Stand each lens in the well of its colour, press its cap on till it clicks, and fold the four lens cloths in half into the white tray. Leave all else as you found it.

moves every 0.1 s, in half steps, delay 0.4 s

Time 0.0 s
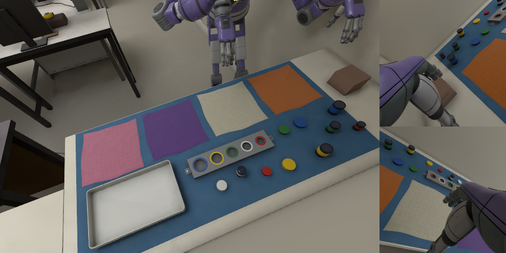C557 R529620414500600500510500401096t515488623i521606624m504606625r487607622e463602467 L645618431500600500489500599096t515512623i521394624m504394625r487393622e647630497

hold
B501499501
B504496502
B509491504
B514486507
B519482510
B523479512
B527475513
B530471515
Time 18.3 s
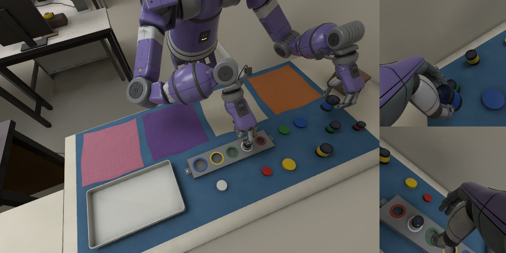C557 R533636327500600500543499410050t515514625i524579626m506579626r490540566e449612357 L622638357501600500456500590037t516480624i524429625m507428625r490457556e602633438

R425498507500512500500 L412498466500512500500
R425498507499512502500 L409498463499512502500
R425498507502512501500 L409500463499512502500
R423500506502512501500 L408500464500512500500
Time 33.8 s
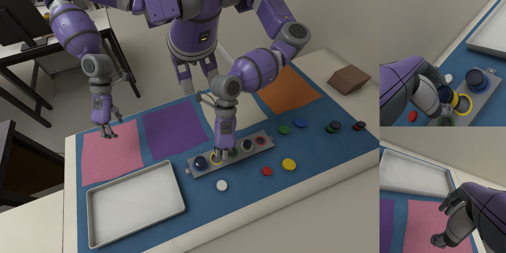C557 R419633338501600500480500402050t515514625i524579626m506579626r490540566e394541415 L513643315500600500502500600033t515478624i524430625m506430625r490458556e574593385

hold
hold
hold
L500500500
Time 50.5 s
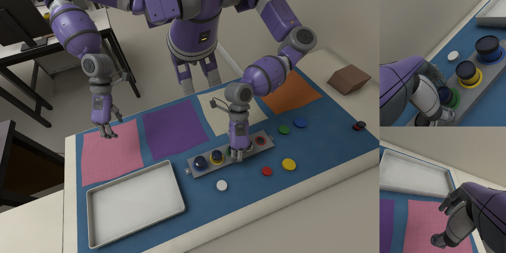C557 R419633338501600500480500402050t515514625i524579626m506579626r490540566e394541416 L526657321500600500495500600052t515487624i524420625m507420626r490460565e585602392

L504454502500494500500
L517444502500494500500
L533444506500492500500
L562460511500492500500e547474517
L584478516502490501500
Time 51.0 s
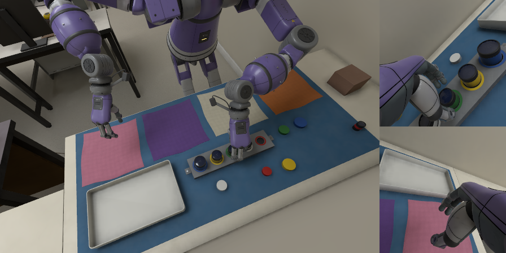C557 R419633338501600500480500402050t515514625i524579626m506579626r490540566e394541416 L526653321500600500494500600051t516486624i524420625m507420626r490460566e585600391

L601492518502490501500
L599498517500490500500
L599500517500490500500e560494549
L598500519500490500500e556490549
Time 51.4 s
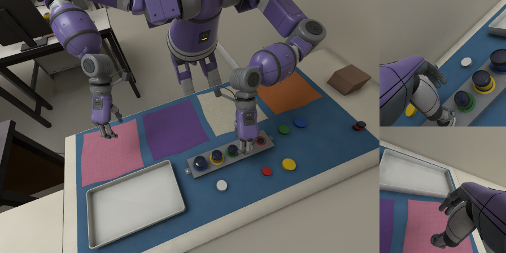C557 R419633338501600500480500402050t515514625i524579626m506579626r490540566e394541416 L533643322500600500489500599051t516486624i524420625m507420626r490460566e591595393

L598500519500490500500e554490552
L598500519501490498500
L598500519503490499500
L598500519502490501500
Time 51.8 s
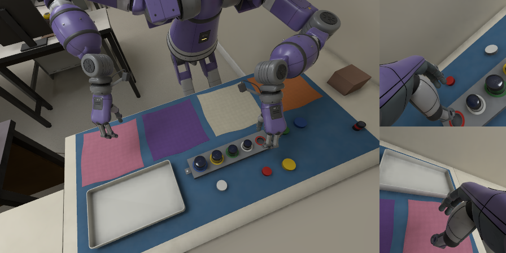C557 R419633338501600500480500402050t515514625i524579626m506579626r490540566e394541416 L554642325500600500481500598051t516486624i524420625m507420626r490460566e605594402

L601500518500488500500
L598502519500490500500e532488548
L601500518500490500500e531484549
L601498518500490500500
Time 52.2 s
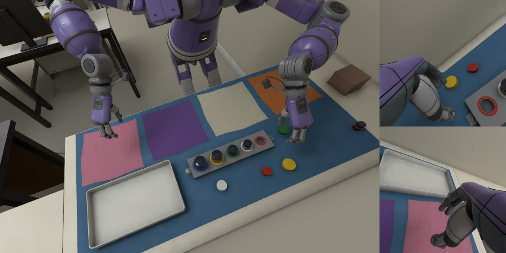C557 R419633338501600500480500402050t515514625i524579626m506579626r490540566e394541416 L574642329500600500475500597051t516486624i524420625m507420626r490460566e615593412

L598500519500490500500
L600500520500490500500
L603500519500488500500
L599500517500488500500
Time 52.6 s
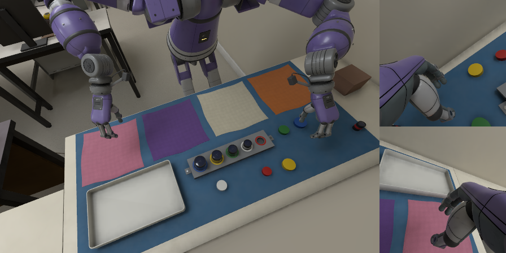C557 R419633338501600500480500402050t515514625i524579626m506579626r490540566e394541416 L595642332500600500467500594051t516486624i524420625m507420626r490460566e622591423

L599500517498490499500e511488526
L600500520499490497500
L598500519500490500500
L598504519500490500500
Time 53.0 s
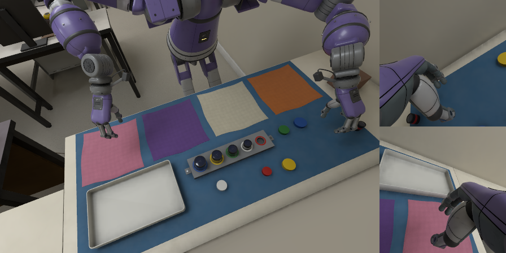C557 R419633338501600500480500402050t515514625i524579626m506579626r490540566e394541415 L616642336500600500460499592051t516486624i524420625m507420626r490460566e626589431

L592516518500490500500
L581534517501490498500
L557552511501490498500
L525562504498492499500
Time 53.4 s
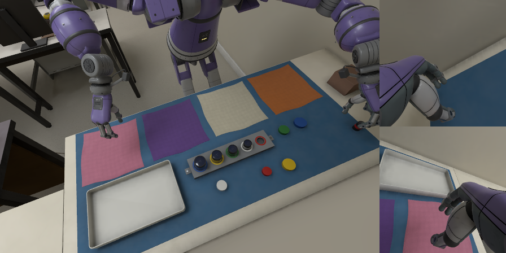C557 R419633338501600500480500402050t515514625i524579626m506579626r490540566e394541415 L634642339500600500454500589051t516486624i524420625m507420626r490460566e628588436

L507558499498494499500e494518490
L502548501498494499500e496512491
L500536500
L500526500500498500500
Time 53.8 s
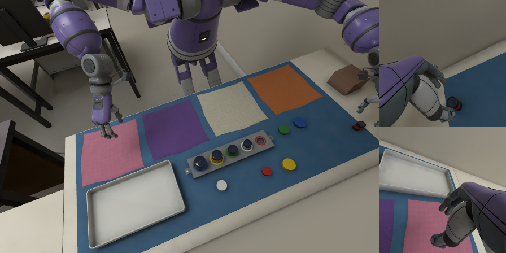C557 R419633338501600500480500402050t515514625i524579626m506579626r490540566e394541415 L653648342500600501448499585051t516486624i524420625m507420626r490460566e628590436

L500512500
L500504500
hold
L500500500
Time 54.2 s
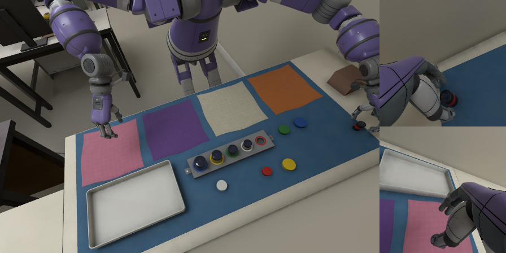C557 R419633338501600500480500402050t515514625i524579626m506579626r490540566e394541415 L654658342500600500444500583051t516486624i524420625m507420626r490460566e627593435

Lt499497500i500503500m500504500
Lt499495500i500505500m500506500
hold
Lt500496500i500505500m500506500
Lt500496500i500505500m500506500
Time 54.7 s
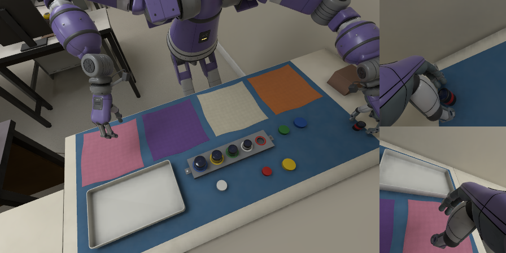C557 R419633338501600500480500402050t515514625i524579626m506579626r490540566e394541415 L654660342500600500444500583051t515486624i524420625m507420626r490460566e626594434

Lt500496500i500505500m500506500
Lt500496500i500505500m500506500
Lt500496500i500505500m500506500
Lt500496500i500505500m500506500
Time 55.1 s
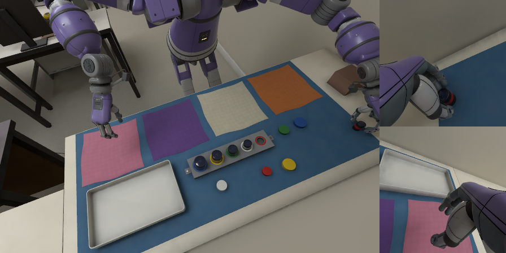C557 R419633338501600500480500402050t515514625i524579626m506579626r490540566e394541415 L654660342500600500444500583039t515481624i524426625m507427626r490460566e626594434

Lt500495500i500505500m500506499
Lt500495500i500505500m500504499
Lt500500499i500505500m500501499
Lt500501499i499505500
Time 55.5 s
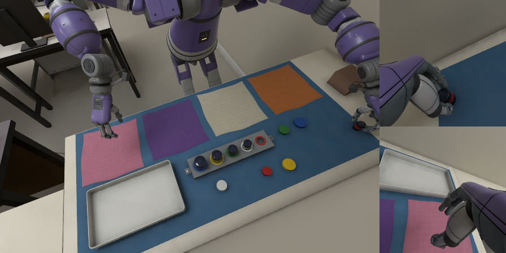C557 R419633338501600500480500402050t515514625i524579626m506579626r490540566e394541415 L654660342500600500444500583029t515477624i524432625m507434626r490460566e626594434

Lt500493499i499502500m499503499
Lt501485497i499503498m499506498r500499498
Lt502483497i499504498m499507498r500500497
Lt501486497
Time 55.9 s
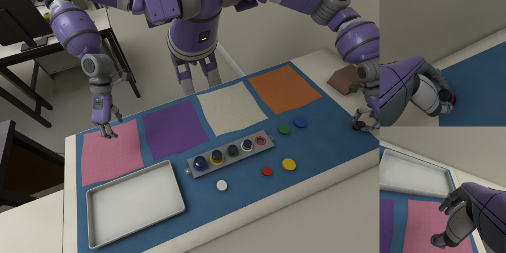C557 R419633338501600500480500402050t515514625i524579626m506579626r490540566e394541415 L654660342500600500444500583023t515476625i524437626m507437626r490460566e626594434

Li499506498r500500497
Li499507498m500508497r500500497
hold
Lt501486497r500500497
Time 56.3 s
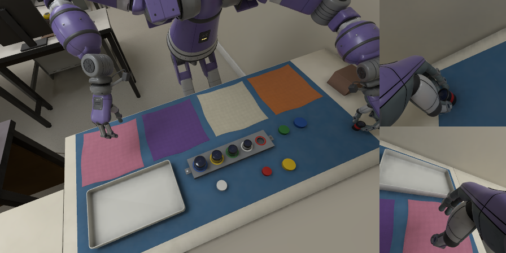C557 R419633338501600500480500402050t515514625i524579626m506579626r490540566e394541415 L654660342500600500444500583021t515473624i524437625m506437626r490460564e626594434

L500498500t501486496
L500490500t501485496r500499497
L500480500i499507498
L500468500500502500500t500485496m500508496r500499498
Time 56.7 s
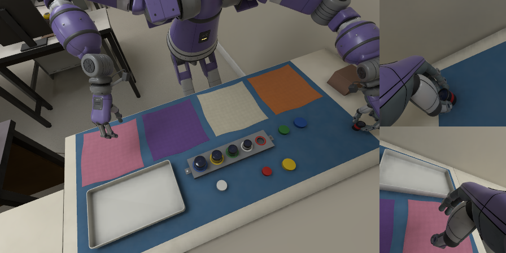C557 R419633338501600500480500402050t515514625i524579626m506579626r490540566e394541415 L654660342500600500444500583020t515473624i524437625m506438626r490460561e626594434

L498458499500504500500m500509496r500499499
L494446499500506500500t500484496i498508498r500499499
L485440499500506500500r500499499
L462442494500508500500
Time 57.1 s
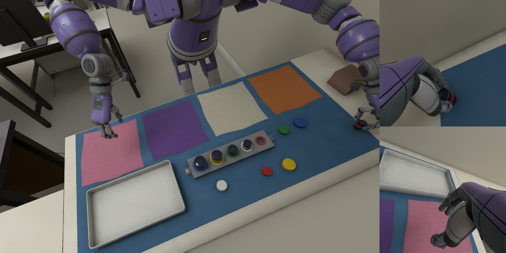C557 R419633338501600500480500402050t515514625i524579626m506579626r490540566e394541415 L654657342500600500444500583020t515473624i524437625m506438626r490459557e627593435

L437458492502508501500t501483495
L420476489502508501500i499508497
L412490489500508500500t501482495e500494496
L409500489500510500500m500510496
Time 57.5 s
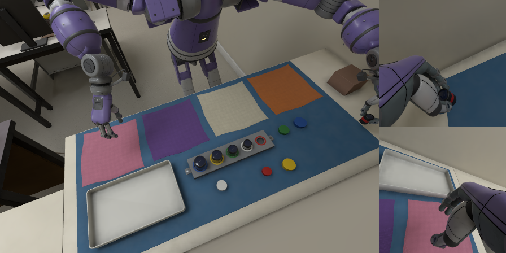C557 R419633338501600500480500402050t515514625i524579626m506579626r490540566e394541415 L652646342500600500448500585020t514473625i524438626m506438625r490457556e628590437

L407500488500510500500
L407500488502508501500
L408500487501508503500
L408500487499510502500
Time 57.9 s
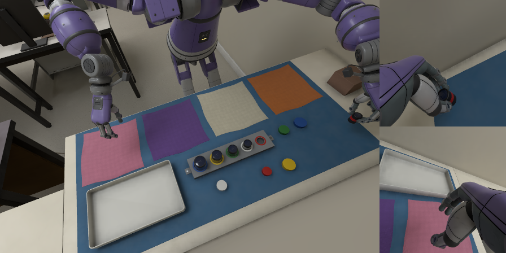C557 R419633338501600500480500402050t515514625i524579626m506579626r490540566e394541415 L635642340500600500453500588020t514473624i524438625m506438625r490457556e629588437

L409502489500510500500e489506469
L409502489500508500500e488502467
L407500488500508500500
L408498487502510501500
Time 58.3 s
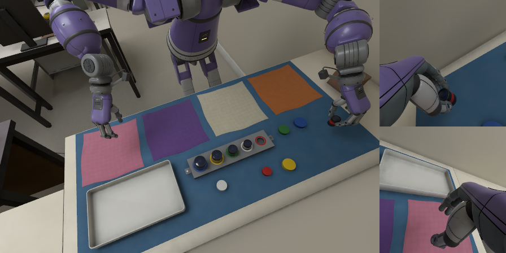C557 R419633338501600500480500402050t515514625i524579626m506579626r490540566e394541415 L616642338500600500458500591020t514473624i524438625m507438625r490457556e627589434

L407500488502510501500
L410500488500508500500
L407500488500508500500e472506454
L409500489500510500500e470504453
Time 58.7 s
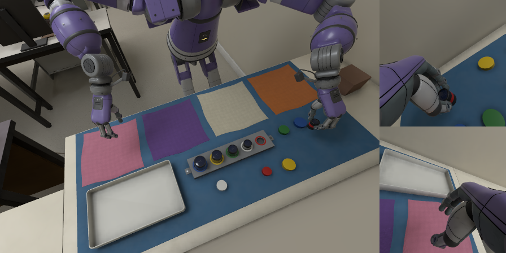C557 R419633338501600500480500402050t515514625i524579626m506579626r490540566e394541415 L597642336500600500464500593020t514473624i524438625m507438625r490457556e625590428

L412500489500510500500e467506454
L409506489500508500500e462510451
L412510489499508502500
L430526491500508500500
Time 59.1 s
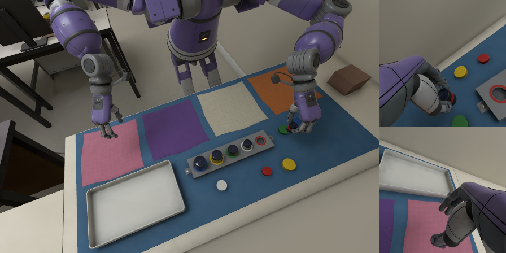C557 R419633338501600500480500402050t515514625i524579626m506579626r490540566e394541415 L578642334500600500470500595020t514473624i524438625m507438625r490457556e619593418

L455540495500506500500
L479544498500506500500
L494542499
L500532500
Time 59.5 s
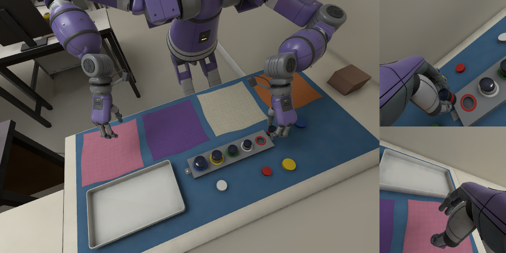C557 R419633338501600500480500402050t515514625i524579626m506579626r490540566e394541415 L560643332500600500476500597020t514473624i524438625m507438625r490457556e611594409

L500522500499502502500
L500510500
hold
hold
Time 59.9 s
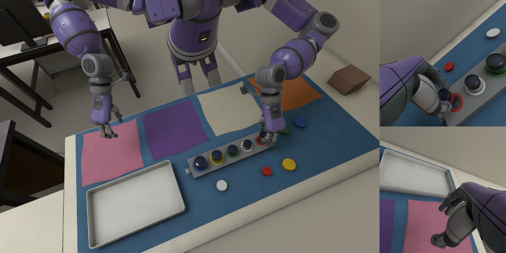C557 R419633338501600500480500402050t515514625i524579626m506579626r490540566e394541415 L556651332500600500479500598020t514473624i524438625m507438625r490457556e607599406

Lt502482495
hold
L503502499
L504504500
L503506499
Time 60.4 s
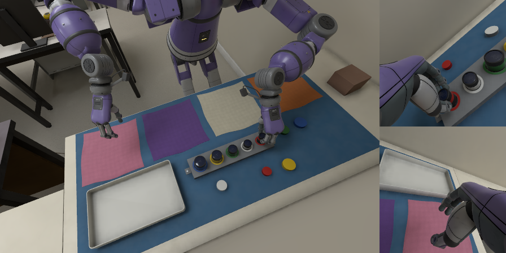C557 R419633338501600500480500402050t515514625i524579626m506579626r490540566e394541415 L556654332499600500480500598020t514473624i524438625m507438625r490457556e607601407

L500508500
L500508500
L500508500
L500508500
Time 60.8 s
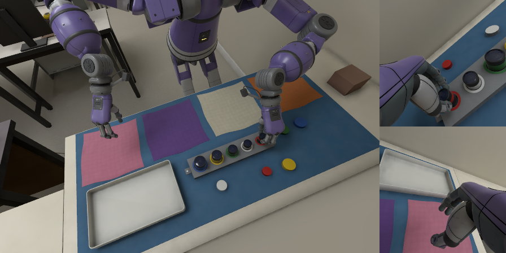C557 R419633338501600500480500402050t515514625i524579626m506579626r490540566e394541415 L556654332499600500480500598020t515473624i524438625m507438625r490457556e607601407

L500510500
L500510500e499498497
L500510500
L500508500
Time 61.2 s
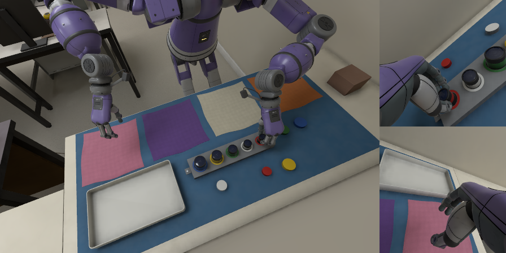C557 R419633338501600500480500402050t515514625i524579626m506579626r490540566e394541415 L556656332499600500480500598020t515473624i524438625m507438625r490457556e607602408

L500508500
L500506500501500498500
L500500500500500500500
hold
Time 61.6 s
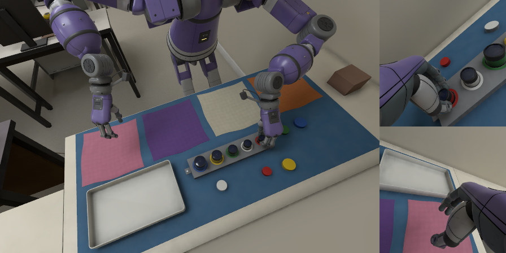C557 R419633338501600500480500402050t515514625i524579626m506579626r490540566e394541416 L556658332500600500480500598020t515473624i524438625m507438625r490457556e607602408

hold
hold
hold
hold
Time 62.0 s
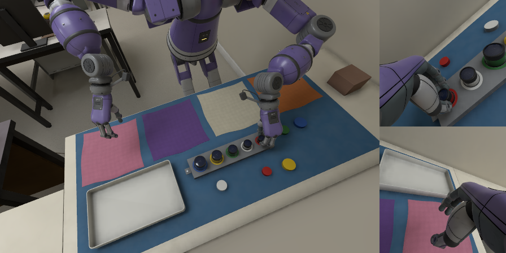C557 R419633338501600500480500402050t515514625i524579626m506579626r490540566e394541416 L556659331500600500480500598020t515473624i524438625m507438625r490457556e607602407

Lt502483496
L500500500501500498500t501492498i499504499m500505498
Lt500501500i500499500m500500501
L500502500m500499500
Lt500501500i500498500m500498500
Lt500501500i500498500m500498499
Lt500503500i500497500m500496500
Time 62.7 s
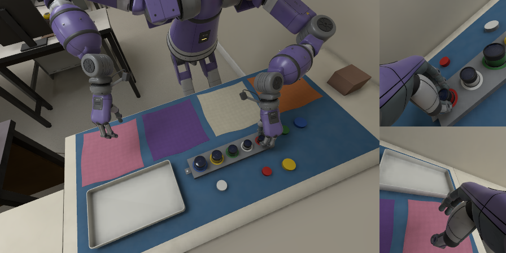C557 R419633338501600500480500402050t515514625i524579626m506579626r490540566e394541416 L556659331500600500480500598020t515473625i524438625m507438625r490457556e607602408

Lt500508500i500491500m500490500r500501504
Lt500508500i500489500m500489500r500501505
Lt500505500r500501505
Lr500501506
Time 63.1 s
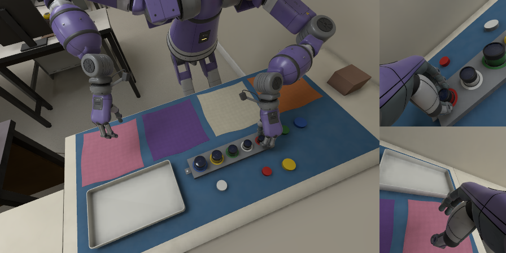C557 R419633338501600500480500402050t515514625i524579626m506579626r490540566e394541416 L556659332500600500480500598025t515475625i524435625m507436625r490457556e607602407

Lr500501505
Lr500501504
hold
hold
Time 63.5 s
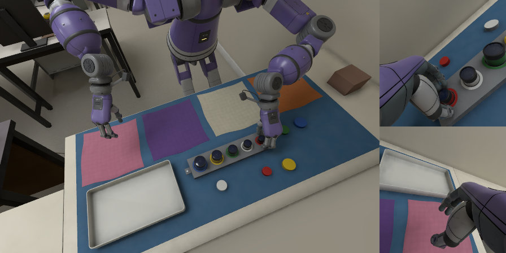C557 R419633338501600500480500402050t515514625i524579626m506579626r490540566e394541416 L556659331500600500480500598043t515483625i524425625m507425625r490458560e607602407

L500492500t500502500i499497500m500497500
L500486500t500508500i499492500m500491500
L500476500t500509500i500491500m500491500
L500470500
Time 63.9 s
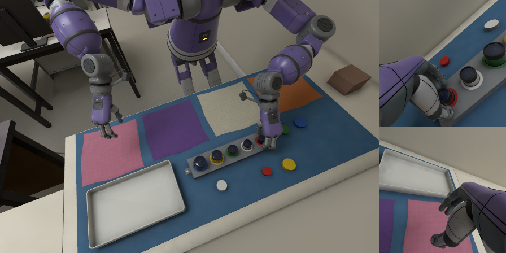C557 R419633338501600500480500402050t515514625i524579626m506579626r490540566e394541416 L556659331500600500480500598044t515483625i524424625m507424625r490460566e607602407

L505464503
L514460507500498500500
L529464515
L545474521500498500500
